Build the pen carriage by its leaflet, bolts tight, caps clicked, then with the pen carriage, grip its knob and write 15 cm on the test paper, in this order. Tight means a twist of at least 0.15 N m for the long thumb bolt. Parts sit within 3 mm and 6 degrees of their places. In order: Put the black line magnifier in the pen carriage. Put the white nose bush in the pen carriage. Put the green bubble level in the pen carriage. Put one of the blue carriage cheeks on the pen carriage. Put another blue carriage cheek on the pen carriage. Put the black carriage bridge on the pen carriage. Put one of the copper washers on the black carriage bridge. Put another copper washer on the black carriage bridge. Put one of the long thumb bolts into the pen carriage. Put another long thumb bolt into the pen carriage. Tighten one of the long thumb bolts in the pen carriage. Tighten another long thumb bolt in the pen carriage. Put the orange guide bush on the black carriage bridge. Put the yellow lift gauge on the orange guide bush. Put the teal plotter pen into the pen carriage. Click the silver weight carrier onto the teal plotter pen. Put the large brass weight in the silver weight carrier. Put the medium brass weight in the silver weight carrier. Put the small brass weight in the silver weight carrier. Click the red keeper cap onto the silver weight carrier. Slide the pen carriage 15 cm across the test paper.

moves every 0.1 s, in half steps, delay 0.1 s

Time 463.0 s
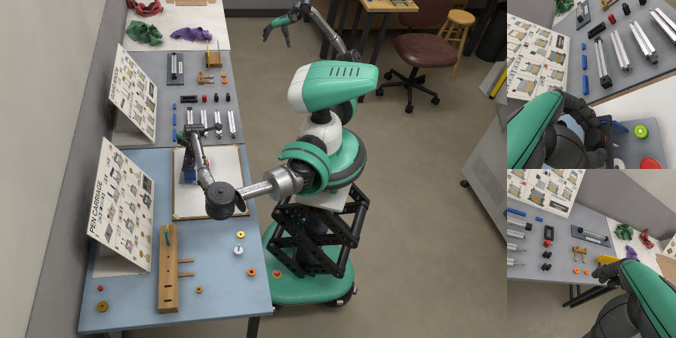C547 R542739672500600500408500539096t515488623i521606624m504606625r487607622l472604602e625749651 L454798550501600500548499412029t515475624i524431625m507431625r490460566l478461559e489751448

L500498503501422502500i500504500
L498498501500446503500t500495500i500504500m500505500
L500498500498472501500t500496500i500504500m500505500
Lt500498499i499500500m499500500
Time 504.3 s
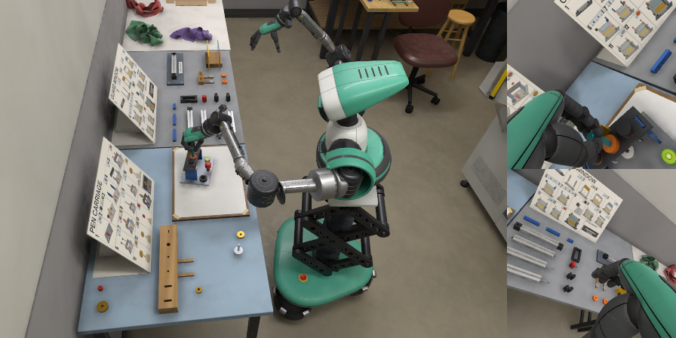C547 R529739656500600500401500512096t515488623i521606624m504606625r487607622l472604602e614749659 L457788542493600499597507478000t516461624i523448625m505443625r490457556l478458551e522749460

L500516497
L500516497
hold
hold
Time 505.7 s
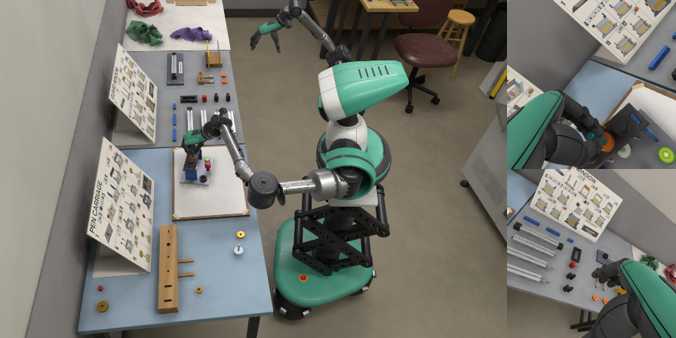C547 R529739657500600500401500512096t515488623i521606624m504606625r487607622l472604602e614749659 L457792542493600499597507478001t515461624i523448625m505444625r490457556l478458551e522751459

L503502497
L502502499
L500502500
hold
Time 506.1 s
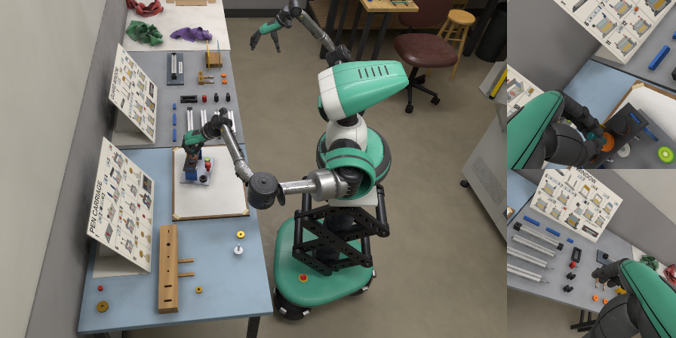C547 R529739656500600500401500512096t515488623i521606624m504606625r487607622l472604602e614749659 L457792542493600499597507478001t515461624i523448625m505443625r490457556l478458551e522751459

L497502500
hold
L496502498
L497502497
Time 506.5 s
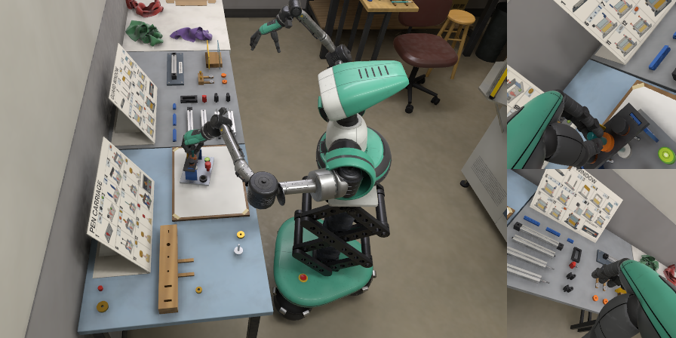C547 R529739656500600500401500512096t515488623i521606624m504606625r487607622l472604602e614749659 L457792542493600499597507478001t515461624i523448625m505443625r490457556l478458551e522751460

L500502497
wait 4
L497502497
L496502498
L496502495
L498500494
L500502494
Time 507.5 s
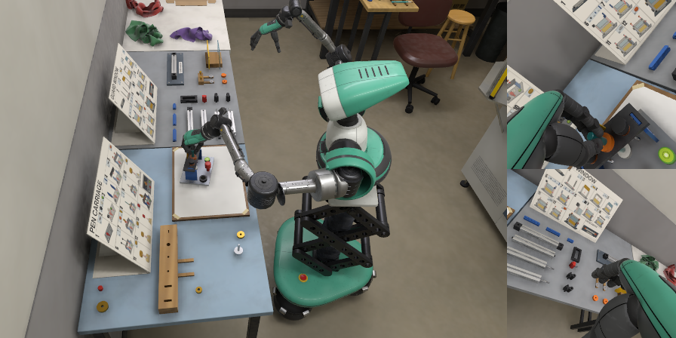C547 R529739656500600500401500512096t515488623i521606624m504606625r487607622l472604602e614749659 L457792542493600499597507478001t515461624i523448625m505444625r490457556l478458551e522751459

L503502495
L505502496
L503502500
L503502503
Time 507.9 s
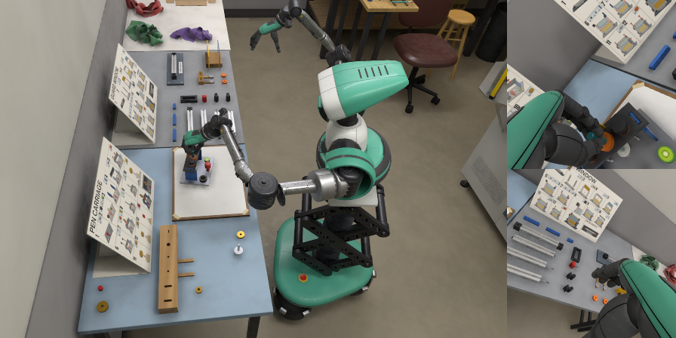C547 R529739656500600500401500512096t515488623i521606624m504606625r487607622l472604602e614749659 L457792541493600499597507478001t515461624i523448625m505443625r490457556l478458551e522751459

L498502504
Lt497488495
L494500502
L494502500
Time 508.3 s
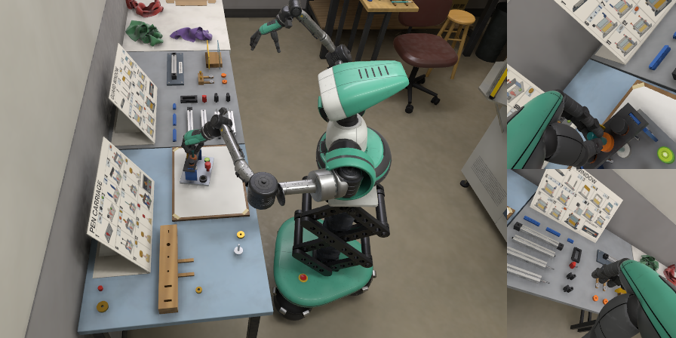C547 R529739656500600500401500512096t515488623i521606624m504606625r487607622l472604602e614749659 L457792542493600499597507479001t515461624i523448625m505443625r490457556l478458551e522751460

L496500498
L500500497t499487495i500502499
L503500497
hold
